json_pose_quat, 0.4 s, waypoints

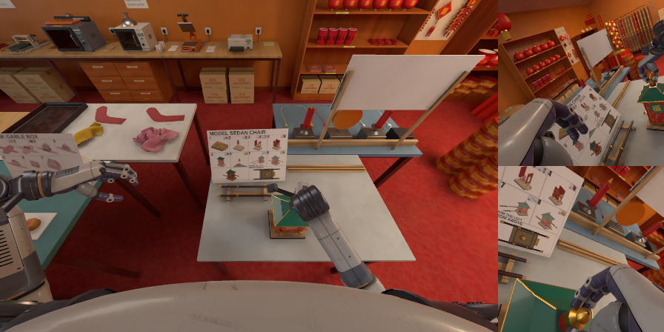R 413 -177 1040, 0 0 -100, 91 -41 0, 19, tips 14 28 124, 24 62 125, 6 61 125, -10 42 56, -22 41 51. L 370 353 1204, 10 -47 -87, -65 64 -42, 46, tips 15 -16 124, 24 -77 125, 6 -77 125, -10 -41 66, -22 -39 60. Base. Head 0 51. Camera 126 1 1613, 63 0 -78, 0 -100 0
{"right": {"position": [0.413, -0.177, 1.040], "rotation": [0.001, -0.841, -0.541, -0.002], "gripper": 0.019, "thumb": [0.014, 0.028, 0.124], "index": [0.024, 0.062, 0.125], "middle": [0.006, 0.061, 0.125], "ring": [-0.010, 0.042, 0.056], "little": [-0.022, 0.041, 0.051]}, "left": {"position": [0.370, 0.353, 1.204], "rotation": [0.038, 0.347, -0.904, 0.248], "gripper": 0.046, "thumb": [0.015, -0.016, 0.124], "index": [0.024, -0.077, 0.125], "middle": [0.006, -0.077, 0.125], "ring": [-0.010, -0.041, 0.066], "little": [-0.022, -0.039, 0.060]}, "base": [0.000, 0.000, 0.000], "head": [0.001, 0.895]}

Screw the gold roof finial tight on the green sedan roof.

{"right": {"position": [0.413, -0.176, 1.040], "rotation": [0.001, -0.602, -0.798, 0.004], "gripper": 0.031, "thumb": [0.014, 0.020, 0.124], "index": [0.024, 0.070, 0.125], "middle": [0.006, 0.070, 0.125], "ring": [-0.010, 0.041, 0.059], "little": [-0.021, 0.040, 0.053]}, "left": {"position": [0.370, 0.352, 1.204], "gripper": 0.047, "index": [0.024, -0.078, 0.125], "middle": [0.006, -0.078, 0.125], "little": [-0.021, -0.039, 0.060]}}
